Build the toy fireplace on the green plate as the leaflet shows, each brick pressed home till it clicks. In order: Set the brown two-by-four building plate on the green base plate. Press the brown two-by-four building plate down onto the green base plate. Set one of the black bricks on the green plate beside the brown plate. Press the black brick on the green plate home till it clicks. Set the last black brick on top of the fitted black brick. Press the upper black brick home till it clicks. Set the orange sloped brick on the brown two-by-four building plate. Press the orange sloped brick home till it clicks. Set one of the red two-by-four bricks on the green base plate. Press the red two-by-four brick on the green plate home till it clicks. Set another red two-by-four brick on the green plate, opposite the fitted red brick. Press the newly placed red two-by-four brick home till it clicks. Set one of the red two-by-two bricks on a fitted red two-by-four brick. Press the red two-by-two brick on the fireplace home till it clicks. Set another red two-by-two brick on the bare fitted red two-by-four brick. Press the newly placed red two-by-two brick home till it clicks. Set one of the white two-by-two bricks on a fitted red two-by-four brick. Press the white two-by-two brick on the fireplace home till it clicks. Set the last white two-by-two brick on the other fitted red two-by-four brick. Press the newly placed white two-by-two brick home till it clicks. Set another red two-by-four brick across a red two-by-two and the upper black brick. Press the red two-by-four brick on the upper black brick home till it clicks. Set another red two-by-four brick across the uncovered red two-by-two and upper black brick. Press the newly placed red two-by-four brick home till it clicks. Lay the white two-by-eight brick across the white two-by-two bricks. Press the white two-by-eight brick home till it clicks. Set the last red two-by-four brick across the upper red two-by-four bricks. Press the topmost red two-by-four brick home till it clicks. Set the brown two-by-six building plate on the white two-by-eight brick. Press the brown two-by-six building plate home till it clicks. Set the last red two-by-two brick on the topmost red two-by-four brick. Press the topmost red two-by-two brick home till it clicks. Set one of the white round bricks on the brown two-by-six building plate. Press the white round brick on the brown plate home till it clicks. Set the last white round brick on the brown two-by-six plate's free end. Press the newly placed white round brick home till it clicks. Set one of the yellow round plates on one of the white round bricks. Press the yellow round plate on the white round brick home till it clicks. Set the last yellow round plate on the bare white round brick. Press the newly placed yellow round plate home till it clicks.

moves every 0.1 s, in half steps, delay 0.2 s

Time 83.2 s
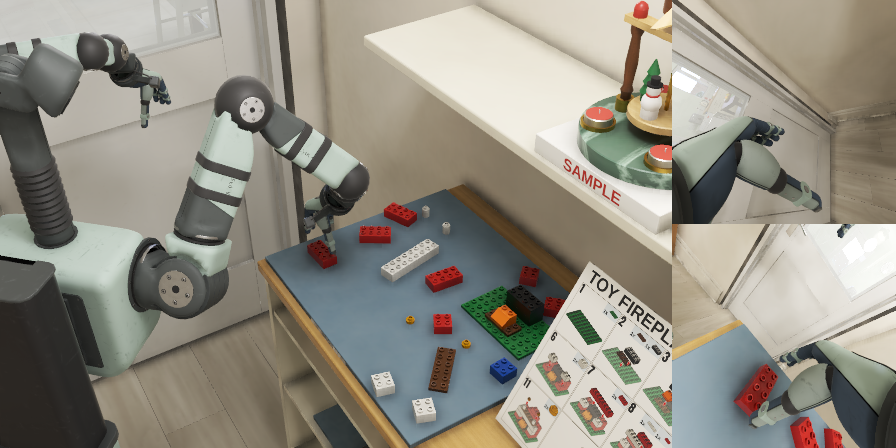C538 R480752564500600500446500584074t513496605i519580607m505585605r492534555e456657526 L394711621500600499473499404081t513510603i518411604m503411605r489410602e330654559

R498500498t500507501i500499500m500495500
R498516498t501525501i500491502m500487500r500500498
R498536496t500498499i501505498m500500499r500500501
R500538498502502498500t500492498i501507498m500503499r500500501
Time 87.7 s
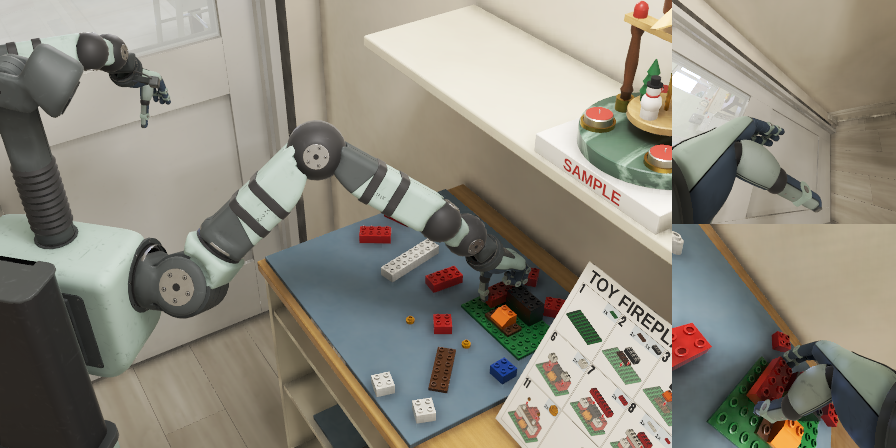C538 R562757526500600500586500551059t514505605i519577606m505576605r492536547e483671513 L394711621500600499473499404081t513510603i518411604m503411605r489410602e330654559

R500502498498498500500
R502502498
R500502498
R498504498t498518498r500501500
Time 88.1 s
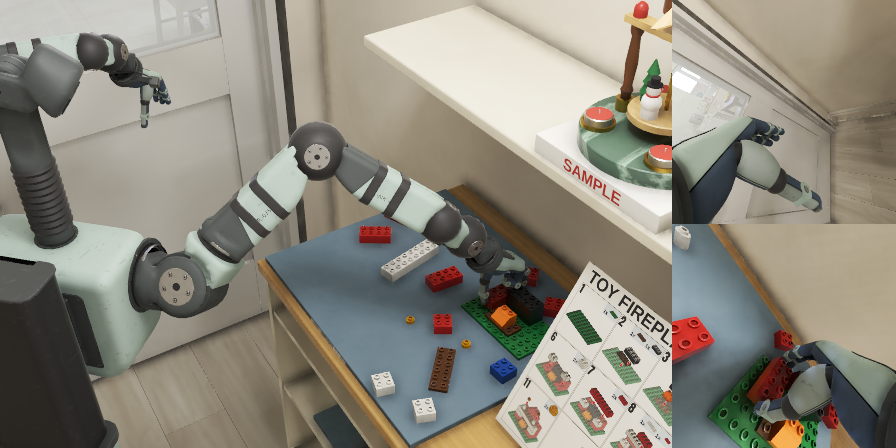C538 R562758526501600498585501553059t514505605i519577606m505576605r492536547e483671514 L394711621500600499473499404081t513510603i518411604m503411605r489410602e330654559

R498508498
hold
hold
hold
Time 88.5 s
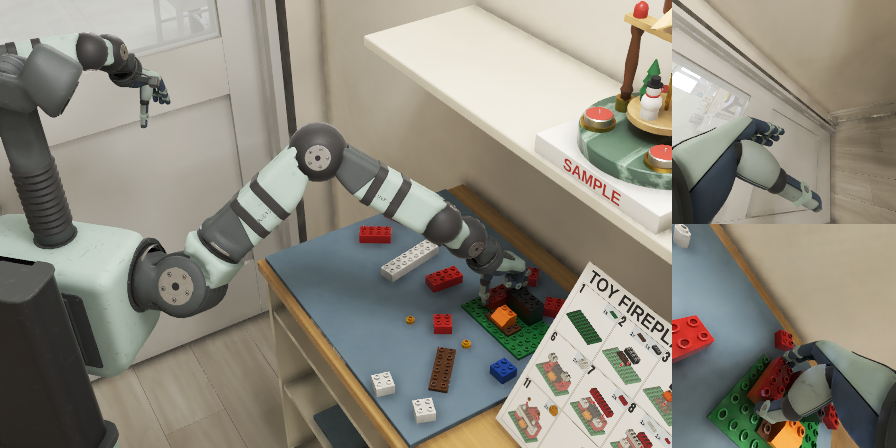C538 R562759526501600498585500553059t513505605i519577606m505576605r492536547e484672514 L394711621500600499473499404081t513510603i518411604m503411605r489410602e330654559

R498502498
R498500498
R496500496
hold
R496506496
R496508496
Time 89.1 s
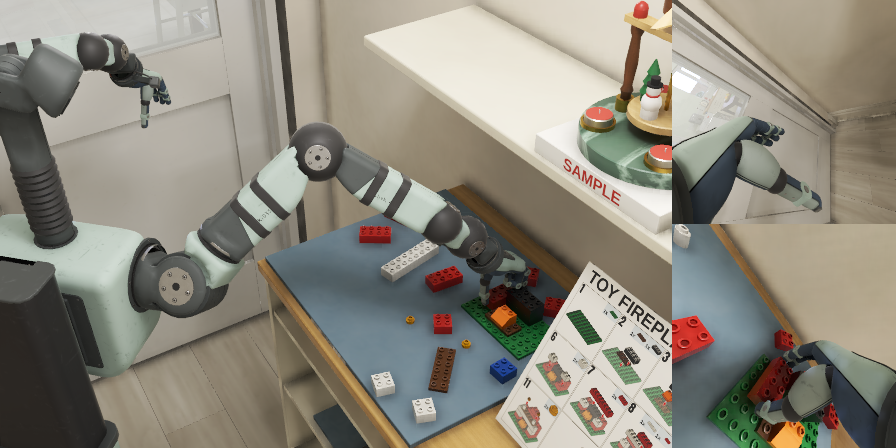C538 R562759526501600498585501553059t513505604i519577606m505576605r492536547e484672514 L394711621500600499473499404081t513510603i518411604m503411605r489410602e330654559

R496508496500502500500
R496508496
Rt500517499
hold
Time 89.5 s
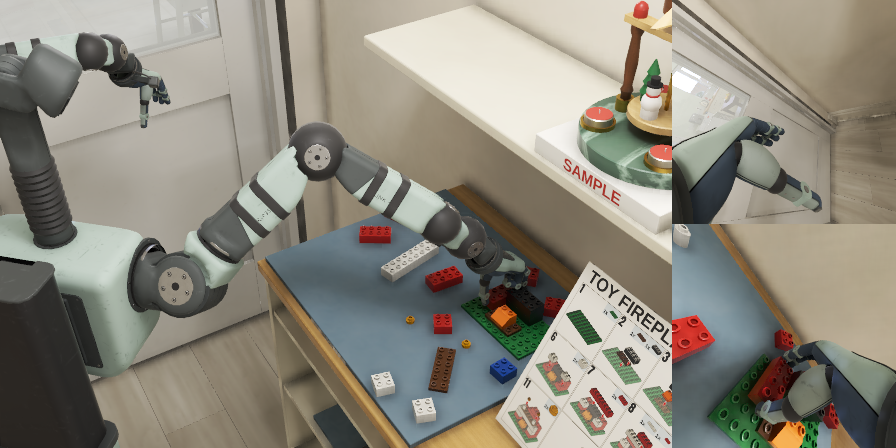C538 R562759526501600498585500553059t512505604i519577606m505576605r492536547e484672514 L394711621500600499473499404081t513510603i518411604m503411605r489410602e330654559

Rt501513500i500497500m500490499
Rt500504500i500499500m500496500
Rt500499500i500501500m500500501
R496506496m500501500
Rt500499500i500501500
Rm500501500
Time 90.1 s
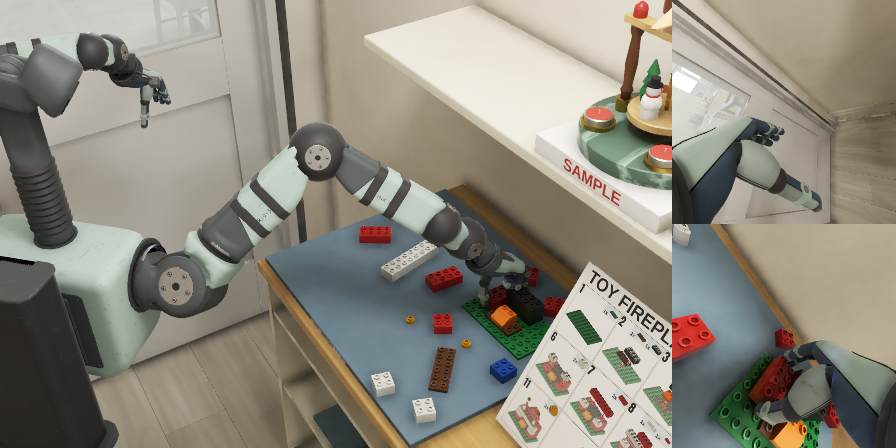C538 R562759526501600498585500553061t512504604i520578606m505577605r492536547e484672514 L394711621500600499473499404081t513510603i518411604m503411605r489410602e330654559

Rt500497500i500503500m500503500
Rt500493500i500506500m500506500r500499502
Rt500493500i500507499m500504500r500499504
Rr500498508
R498498498r500498508
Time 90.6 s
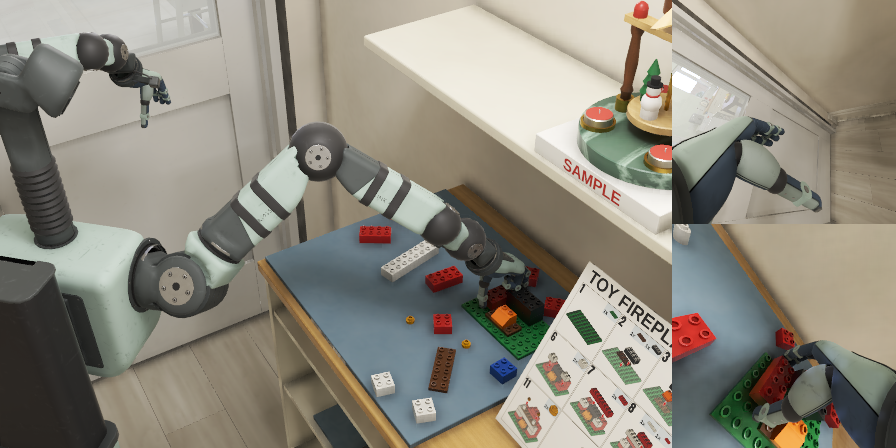C538 R562759526501600498585500553071t512499604i520583606m505582605r492536547e484672514 L394711621500600499473499404081t513510603i518411604m503411605r489410602e330654559

R498490498r499500506
R500478500502500502500i500499500r499500506
R506466504i500498500r500500502
R514464510502500500500i500497500r500500499
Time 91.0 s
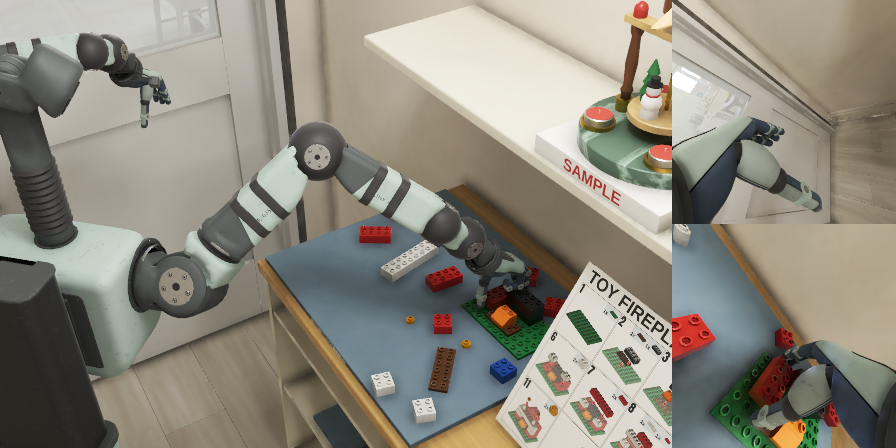C538 R562759525501600498585501553076t512496604i520587605m506583605r492534555e483671514 L394711621500600499473499404081t513510603i518411604m503411605r489410602e330654559

R528476520
R538494528i500498500r500500498
R534506524502498500500
R522508514
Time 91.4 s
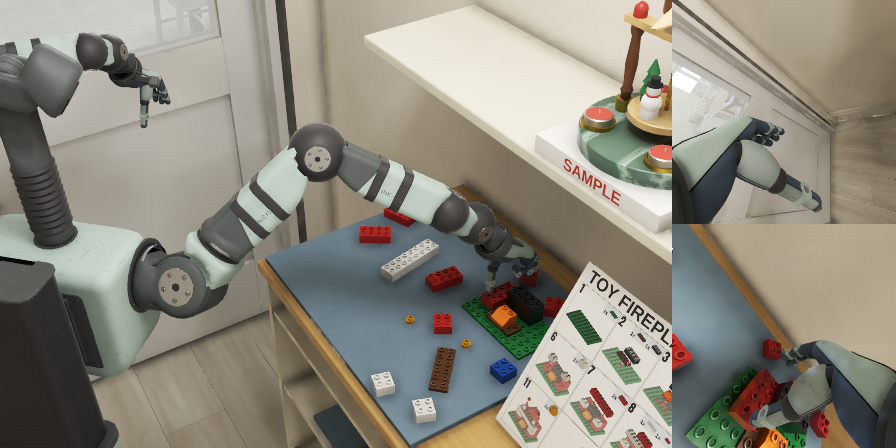C538 R565753528500600499585500553075t512496604i520583605m506583605r491534556e484671513 L394711621500600499473499404081t513510603i518411604m503411605r489410602e330654559

R508508506502500500500
R500510502
R496516498
R496524498
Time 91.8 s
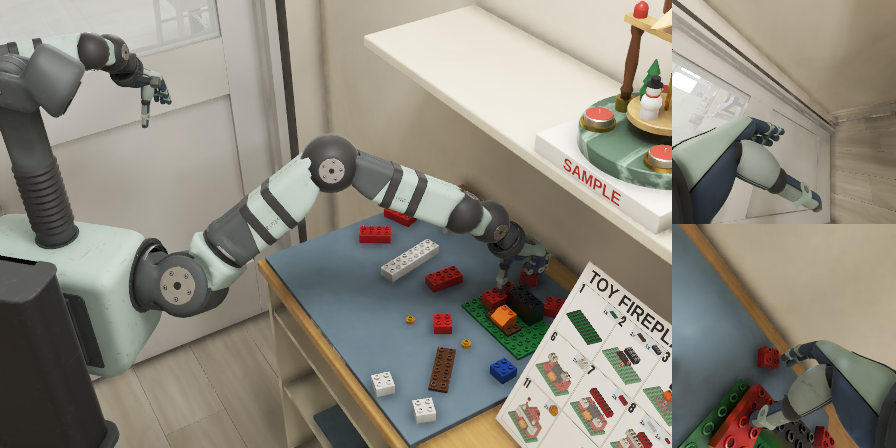C538 R571755532500600500585500553074t512496604i520582605m506583605r491534555e488676512 L394711621500600499473499404081t513510603i518411604m503411605r489410602e330654559

R498530498
R498538494
R498538492t503503501
R496536490t504505502
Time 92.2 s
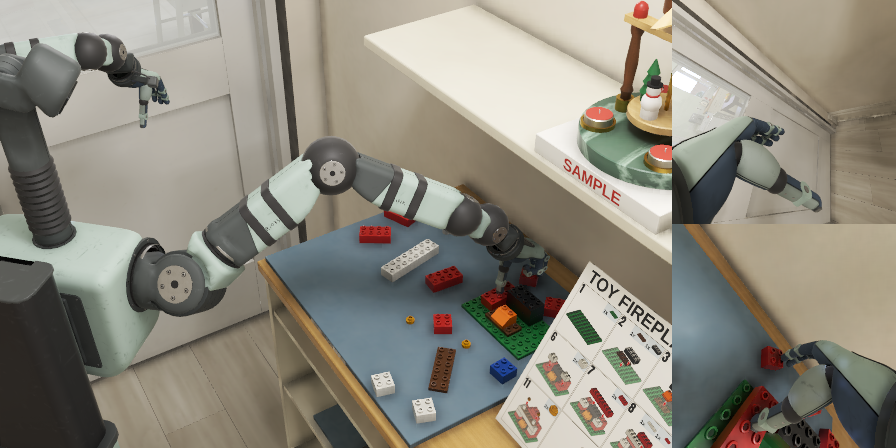C538 R571757533500600500585500553077t510493604i520582605m506583605r491534555e489678513 L394711621500600499473499404081t513510603i518411604m503411605r489410602e330654559

R496518490t505506502
R496500490t506506502
R498496492t506505502
hold
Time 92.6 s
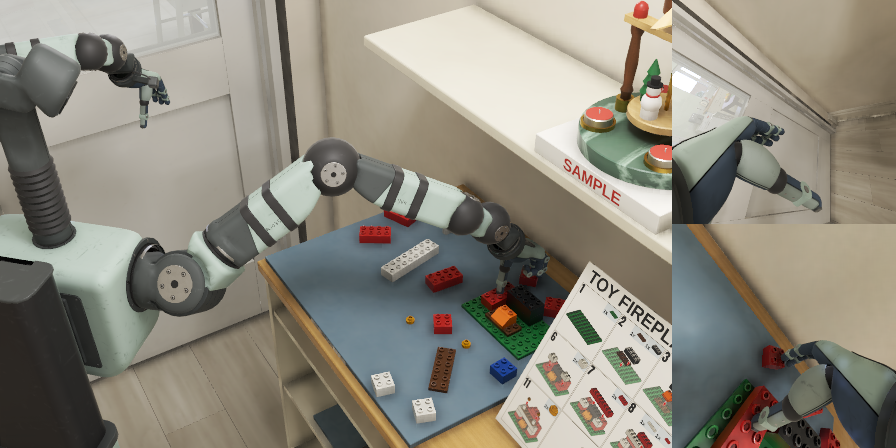C538 R571757533498600499585502553076t510494604i520583605m506583605r491534555e489678513 L394711621500600499473499404081t513510603i518411604m503411605r489410602e330654559

Rt503505501
hold
hold
R504488504t502503500
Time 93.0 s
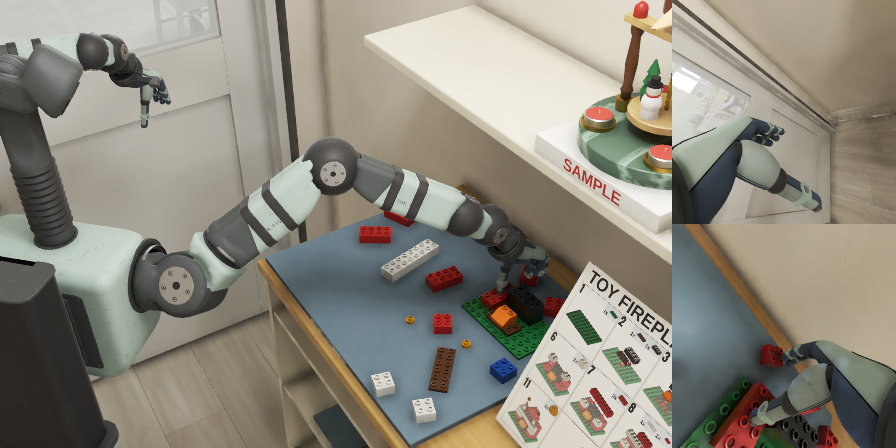C538 R571757531499600500585501553073t514497605i520582605m506583605r491534555e489677512 L394711621500600499473499404081t513510603i518411604m503411605r489410602e330654559

R512478508
R516482508t500502500
R512492506t498498499
R506504502t498497499
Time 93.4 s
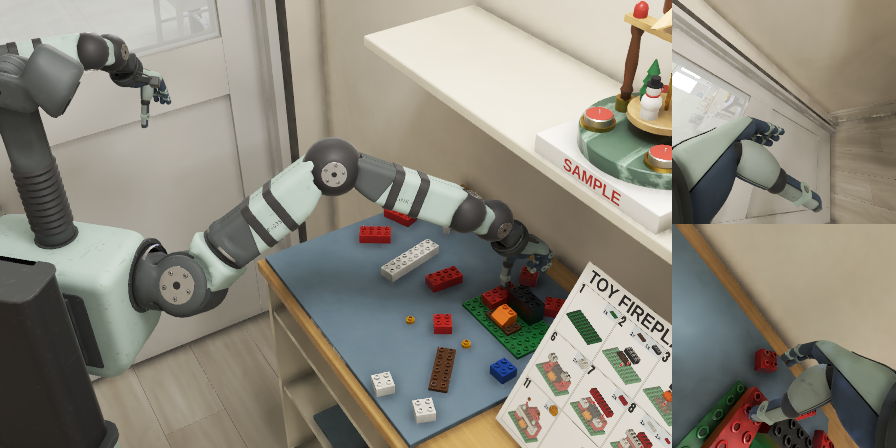C538 R573754533500600500585500553071t515499605i520582605m506583605r491534555e489677512 L394711621500600499473499404081t513510603i518411604m503411605r489410602e330654559

R500512500
R498520498t499498500
R498526498
R496530498
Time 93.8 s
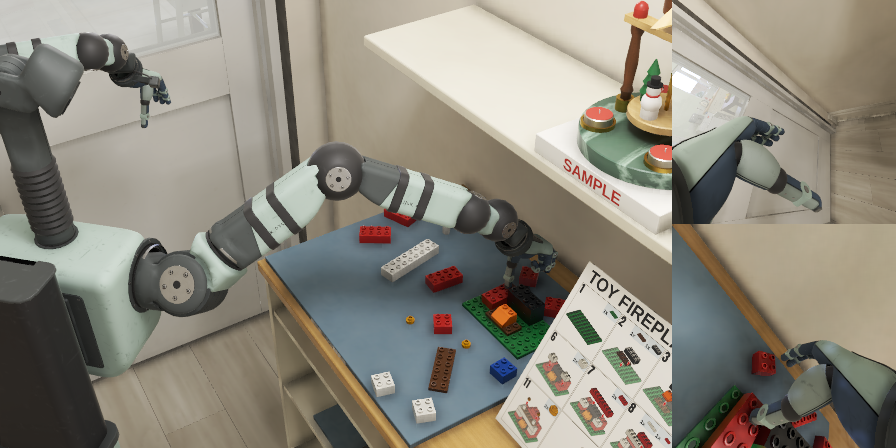C538 R575756534500600500585500553073t514497604i520582605m506583605r491534555e490679512 L394711621500600499473499404081t513510603i518411604m503411605r489410602e330654559

R496540494
R496542492
R496538490
R496520488
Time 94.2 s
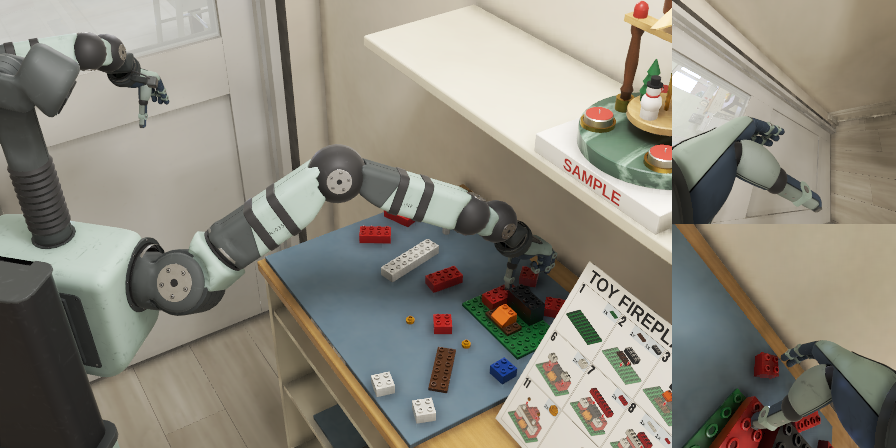C538 R575757535500600500585500553075t511495604i520582605m506583605r491534555e491681512 L393711621500600499473499404081t513510603i518411604m503411605r489410602e330654559

R496500488t504502501
R496496490
R496496494t502499500
hold
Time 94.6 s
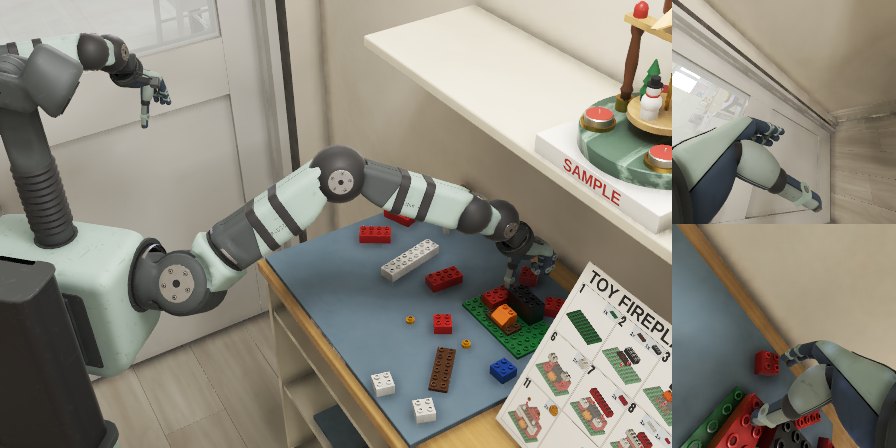C538 R575757534498600499585502553073t513497605i520582605m506583605r491534555e491681512 L395711621500600499473499404081t513510603i518411604m503411605r489410602e330654559

hold
Rt499497499
R498494498
R498480498
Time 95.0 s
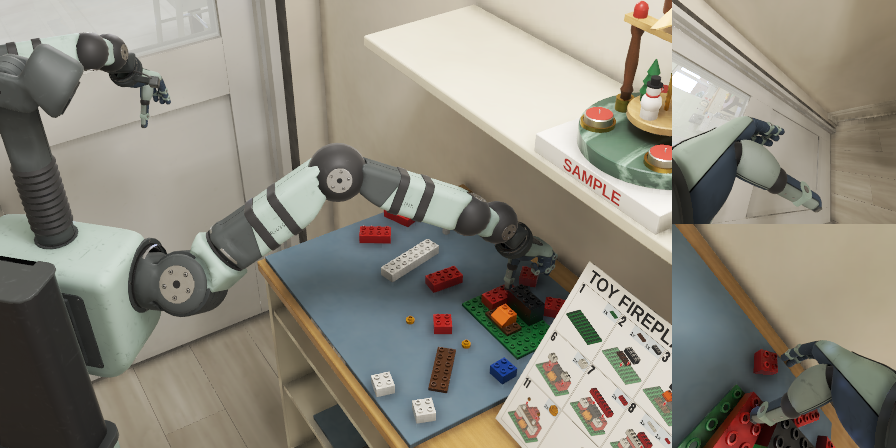C538 R575757533500600500585500553072t514498605i520582605m506583605r491534555e491680512 L394711621500600499473499404081t513510603i518411604m503411605r489410602e330654559

R500462498500504498500t499497500
R504448492500512498500t499499500
R512450482500528500500t499501500
R524466470500550500500
